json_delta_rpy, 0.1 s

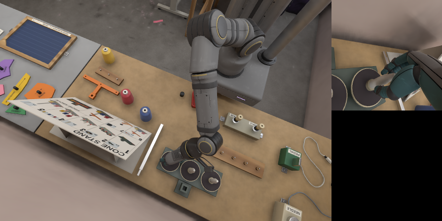R 551 -68 79, 0 0 -100, 62 -78 0, 25, tips 13 21 104, 18 58 106, 4 58 105. Base. Camera 620 -101 761, -35 -10 -93, -40 91 5

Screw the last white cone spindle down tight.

{"arm": {"position": {"x": 0.4, "y": -0.6, "z": -0.3}, "grip": 0.25, "thumb": {"thumb_x": -0.1, "thumb_y": 2.1, "thumb_z": 0.0}, "index": {"index_x": 0.0, "index_y": -3.0, "index_z": 0.0}, "middle": {"middle_x": 0.0, "middle_y": -2.5, "middle_z": 0.0}}}
